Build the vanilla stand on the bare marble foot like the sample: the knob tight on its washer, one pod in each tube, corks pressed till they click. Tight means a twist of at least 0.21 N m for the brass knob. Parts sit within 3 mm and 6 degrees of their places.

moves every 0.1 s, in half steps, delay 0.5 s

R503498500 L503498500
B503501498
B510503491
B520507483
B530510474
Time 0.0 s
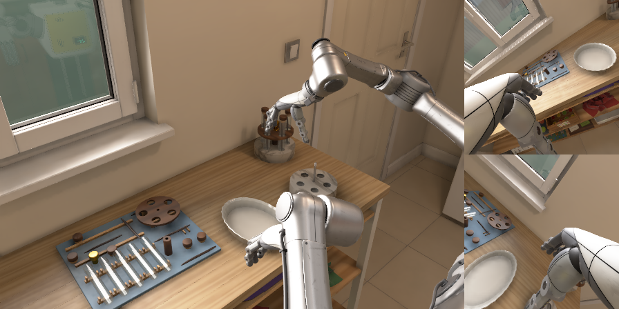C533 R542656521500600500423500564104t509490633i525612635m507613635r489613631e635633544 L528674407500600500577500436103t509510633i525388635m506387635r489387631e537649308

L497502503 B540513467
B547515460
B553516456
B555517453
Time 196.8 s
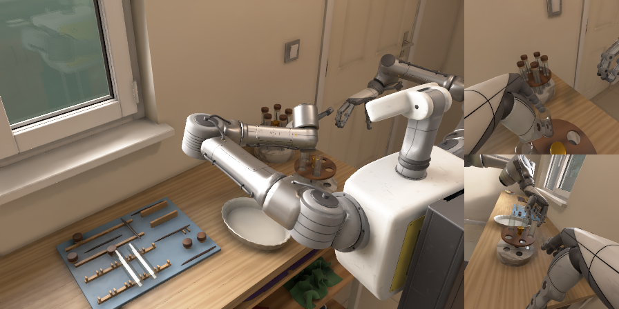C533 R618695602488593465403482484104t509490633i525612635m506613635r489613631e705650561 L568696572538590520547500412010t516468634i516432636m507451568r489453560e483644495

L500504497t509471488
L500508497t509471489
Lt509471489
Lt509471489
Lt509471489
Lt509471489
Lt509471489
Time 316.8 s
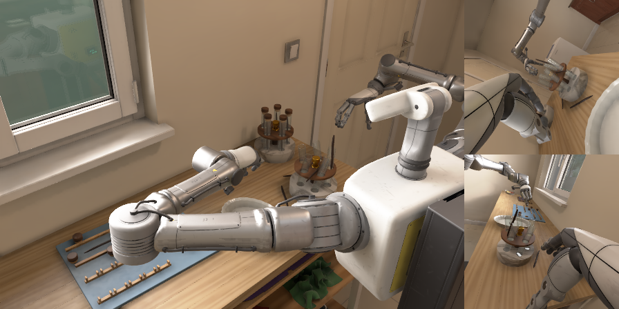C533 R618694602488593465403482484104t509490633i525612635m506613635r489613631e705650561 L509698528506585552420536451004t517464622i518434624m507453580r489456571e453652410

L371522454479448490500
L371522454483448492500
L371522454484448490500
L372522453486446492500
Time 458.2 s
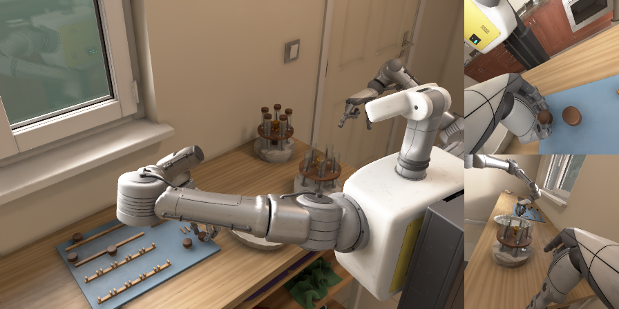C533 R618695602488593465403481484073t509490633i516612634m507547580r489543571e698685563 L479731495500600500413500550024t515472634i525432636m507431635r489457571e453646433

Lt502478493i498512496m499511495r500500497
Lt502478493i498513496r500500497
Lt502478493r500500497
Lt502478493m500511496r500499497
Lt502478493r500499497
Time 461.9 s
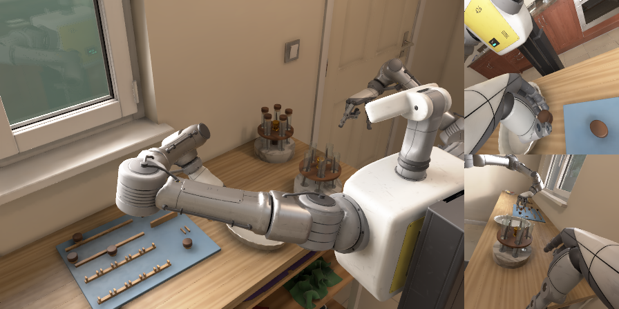C533 R618694601488593465403482484073t509490633i516612634m507547580r489543571e698685563 L490711503499600500408499539020t515470634i525433635m506433635r488453560e455636437

L615462577500466497500t499478493e536476580
L615462577500466497500t499478493e543472582
L614462576501466499500t499478493e551466582
L614462576501466499500t499478493e560462582
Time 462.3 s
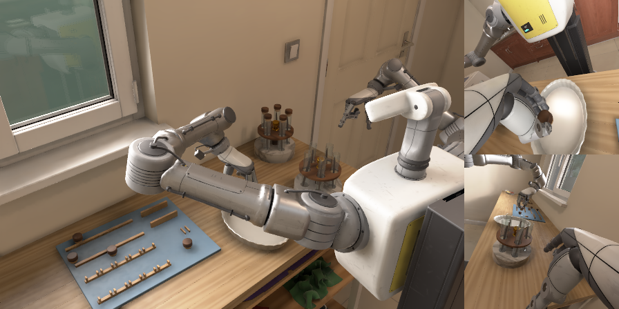C533 R618694602488593465403482483073t509490633i516612634m507547580r489543571e698685563 L516702521499600498401499514020t515470634i525433635m506433635r488453560e459632452

L612462574501466499500t499478493e567456577
L607464571501468499500t499478493e574454573
L595470563501472499500t499478493e573458563
L577480553503476500500t499478493e564466549
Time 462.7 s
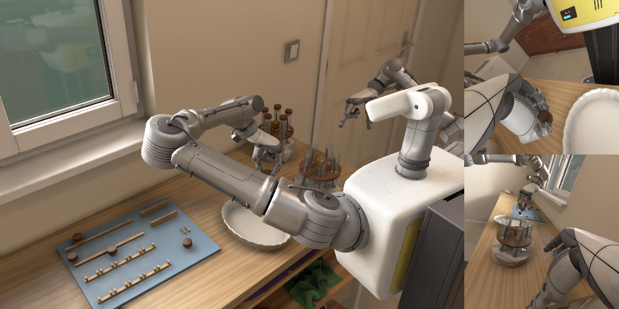C533 R618694602488593465403482483073t509490633i516612634m507547580r489543571e698685563 L537695535500600497400500493020t515470634i525434635m506433635r488453560e468625468

L547492532504484499500t499478493e543482534
L523502514t499478493
Lt499478493
Lt498478493
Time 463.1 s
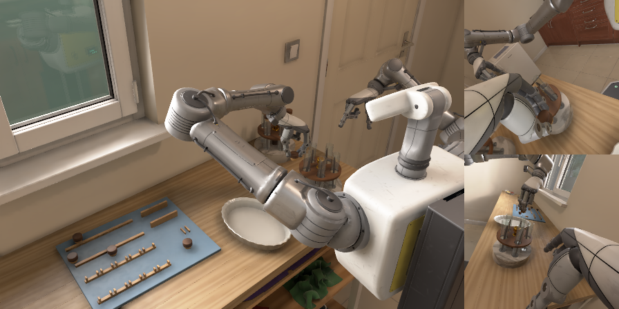C533 R619695602488593465403482483073t509490633i516612634m507547580r489543571e698685563 L559688551500600496404499471020t515470634i525434635m506433635r488453560e483615483

Lt498478493
L501500499500498500500t498478493
Lt498478493m500510496
L500500497500500500500t498478493
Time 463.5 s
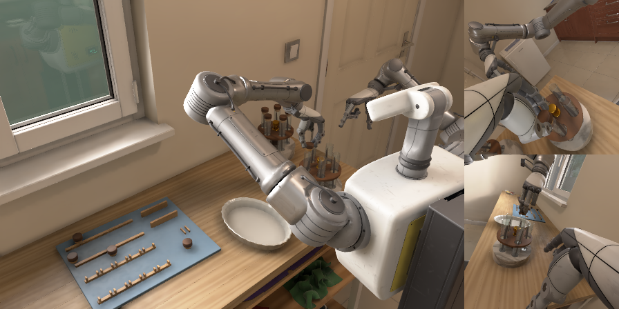C533 R619694602488593465403481483073t509490633i516612634m507547580r489543571e698685563 L568686557501600497407500462020t515470634i525434635m506433635r488453560e488612487

Lt498478493
Lt498478493
Lt498478493
L499500499501500501500t498478493
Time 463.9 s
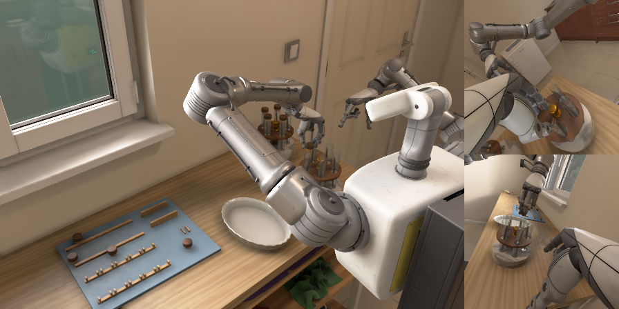C533 R619694602488593465403481484073t509490633i516612634m507547580r489543571e698685563 L568687557501600497408500462020t515470634i525434635m506433635r488453560e489612487

L499504499504500504500t498478493
L500506500506500506500t498478493
L501506499t498478493
L500506497t498478493
L499508496t498478493
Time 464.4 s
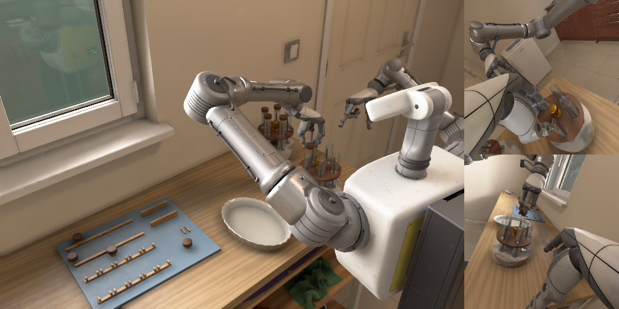C533 R618694602488593465403481484073t509490633i516612634m507547580r489543571e698685563 L568687557501600497408500462020t515470634i525434635m507432635r488453560e489612487

L499508496t498478493
L500508497t498478493
L500508497t498478493
L500508497t498478493
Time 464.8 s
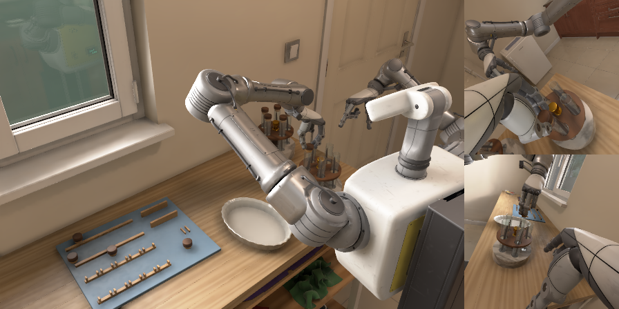C533 R619694602488593465403481484073t509490633i516612634m507547580r489543571e698685563 L568688558499600500408498462020t515470634i525434635m507432635r488453560e490611487

Lt498478493
Lt497478493
Lt497478493i498511496
Lt497478493
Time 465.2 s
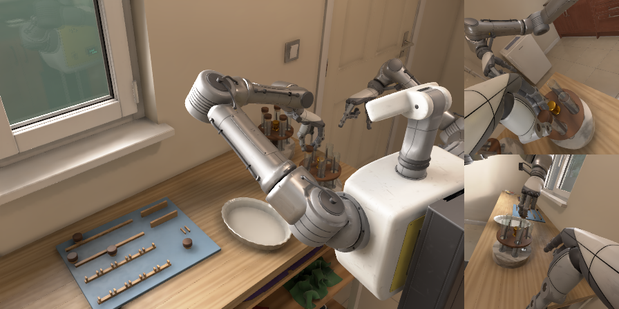C533 R618694602488593465403481484073t509490633i516612634m507547580r489543571e698685563 L568690557499600500408499462020t515470634i525434635m507433635r488453560e490612488

Lt497478493
Lt497478493
Lt498486497i499507498m500506498
Lt500498500i500501500m500501500
Lt500501500i500499500m500499500
hold
Li500499500m500499500
Lt500500499i500499500m500499500
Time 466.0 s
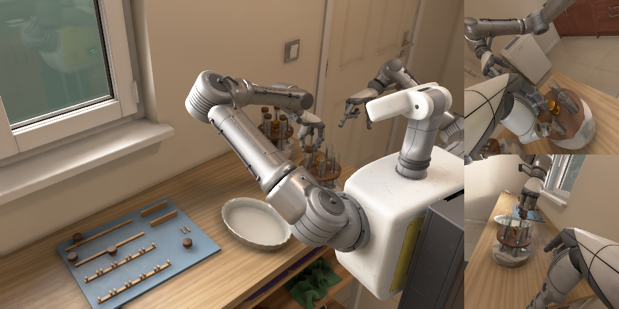C533 R619694602488593465403481484073t509490633i516612634m507547580r489543571e698685563 L568691557499600500408499462021t515470634i525434635m507433635r488453560e490612488

Lt500503500i500496500m500495500
Lt499507500i500489500m500491500r500502504
Lt499508500m500491500r501503507
Lt499504500r501503507
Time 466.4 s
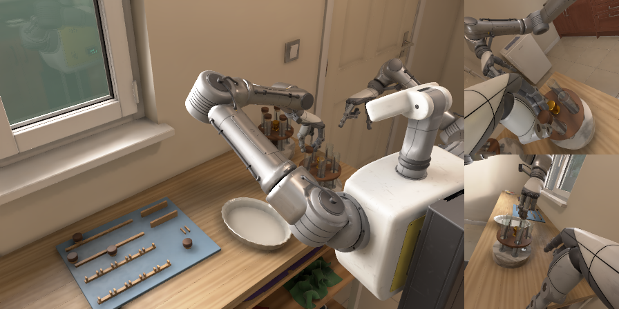C533 R619694602488593465403481484073t509490633i516612634m507547580r489543571e698685563 L568691558499600500408499462025t515473634i525432635m507431635r488453560e490612488

Lt500499500r500501506
Lr500500504
Lr500500503
hold
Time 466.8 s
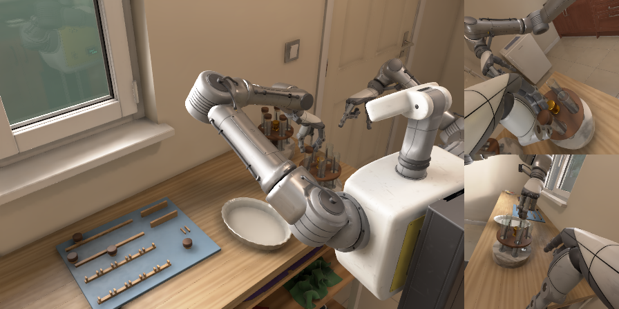C533 R619694602488593465403481484073t509490633i516612634m507547580r489543571e698685563 L568691558499600500408499462036t514477634i526425636m507425635r489455562e490612488

hold
hold
hold
L499500496
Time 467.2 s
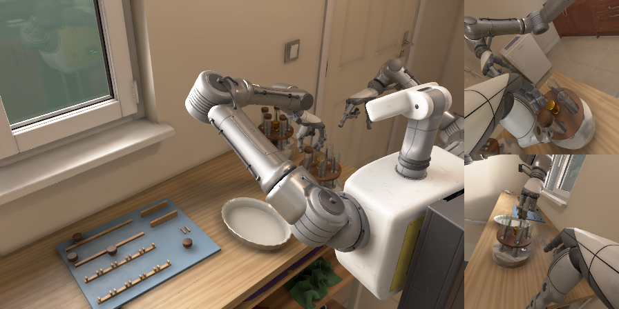C533 R619694602488593465403481484073t509490633i516612634m507547580r489543571e698685563 L568691558499600500408499462041t514478634i526421636m507421635r489457570e490612488

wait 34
L499478496t500501500i500499500m500499500
L491460492500498500500e498486487
L464444473500496500500e477478461
L433448451500494500500e453482434
L405478431500492500500e433496414
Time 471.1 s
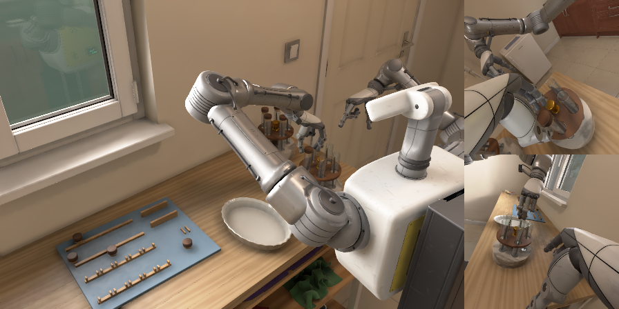C533 R619694602488593465403481484073t509490633i516612634m507547580r489543571e698685563 L568691557499600500408499462040t514478634i526421636m507421635r489457571e490612488

L392516422500492500500e429512407
L388538420499490499500e429522404
L386544422499490499500e433528400
L388546420499490501500e438534397
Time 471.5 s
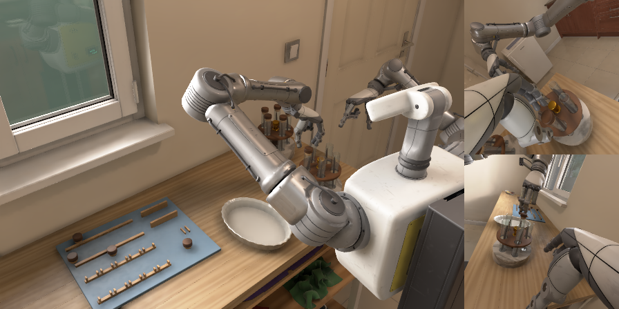C533 R619694602488593465403481484073t509490633i516612634m507547580r489543571e698685563 L559682551499600500409499459042t514478634i526420636m507420635r489457571e485607479

L388546417499490501500e447538394
L386544419499490501500e455538391
L386546419500490500500e465540393
L388546420500490500500e474540393
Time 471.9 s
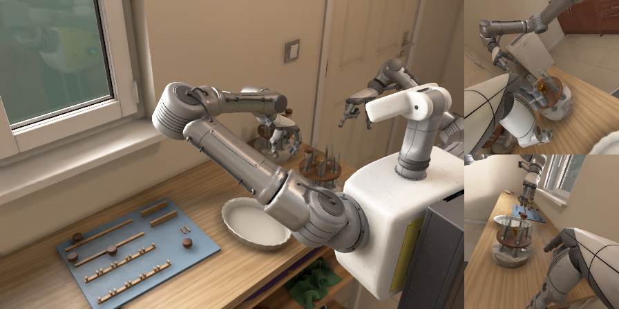C533 R618694602488593465403481484073t509490633i516612634m507547580r489543571e698685563 L539688538500600500412500453042t514479634i526420636m507420635r489457571e470610458

L388544420497490500500e481540397
L388544420497492500500e489534402
L388544420499490501500e498530408
L389544422499490501500e504524417
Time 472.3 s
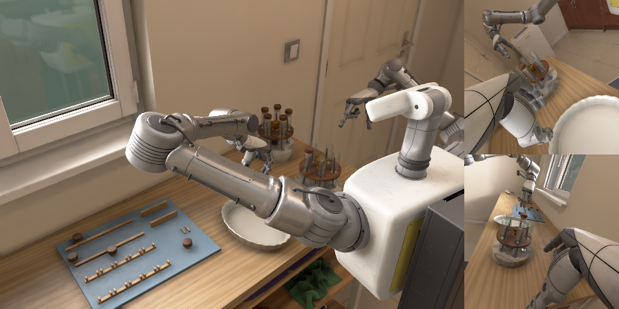C533 R618694602488593465403481484073t509490633i516612634m507547580r489543571e698685563 L516697522500600501415500447042t514479634i526420636m507420635r489457571e460618435

L391546423499490501500e507522428
L398546430500492500500
L410548437499492501500
L437550455
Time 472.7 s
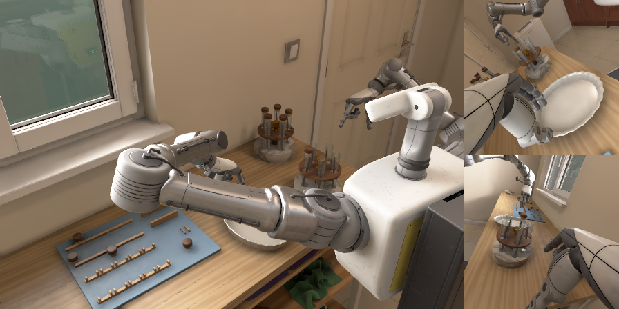C533 R618694602488593465403481484073t509490633i516612634m507547580r489543571e698685563 L493706506500600500419500442042t514479634i526420636m507420635r489457571e458625413

L463550472499496501500
L484540487
L494528494
hold
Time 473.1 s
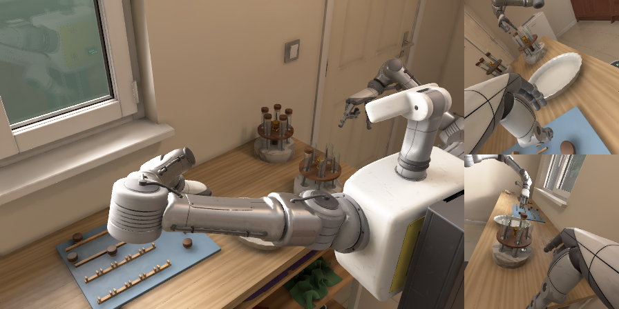C533 R618694601488593465403481484073t509490633i516612634m507547580r489543571e698685563 L473716492501600501423501437042t514479634i526420636m507420635r489457571e460629399

L501502499
hold
hold
hold
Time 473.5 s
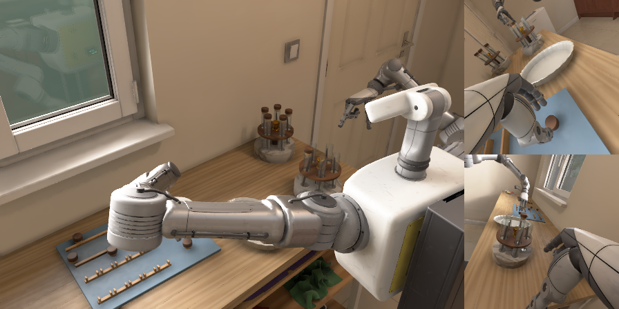C533 R618694602488593465403482484073t509490633i516612634m507547580r489543571e698685563 L467725488500600500424500435042t514479634i526420636m507420635r489457571e459632399

hold
L501498501
hold
L503498500
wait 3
